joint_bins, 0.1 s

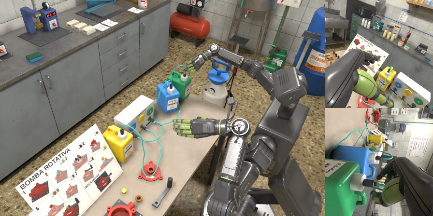R joints 86 43 -72 55 138 -66 -126, 664 -223 214, 72 38 -59, -37 92 14, 18, tips 15 24 124, 15 70 125, 7 44 73, -10 41 62, -22 40 57. L joints 30 87 37 143 76 -100 117, 335 340 406, 79 -33 -52, -48 -86 -18, 96, tips 15 12 123, 21 -106 124, 4 -106 125, -13 -107 122, -28 -104 102. Torso joints 349. Base. Camera -10 1070 1180, 41 -63 -66, -82 -57 4

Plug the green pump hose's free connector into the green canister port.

128 128 128 128 128 128 128 47 128 128 128 128 128 128 128 128 128 128 128 128 128 128 129 128 128 128 128 128 128 128 255 128 128 128 128 128 128 128 128 128 128 128 128 128 128 128 128 128 128 128
